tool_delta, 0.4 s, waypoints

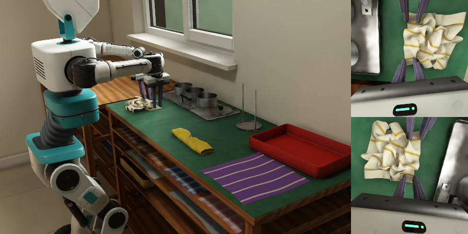R -133 687 2008, -6 99 11, 88 0 48, 22. L -199 688 2128, 8 99 -9, -75 0 -66, 23. Base. Camera 702, -2 35 94, 100 5 0

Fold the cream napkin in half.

R500500503 L500501505500500500497 B500500500
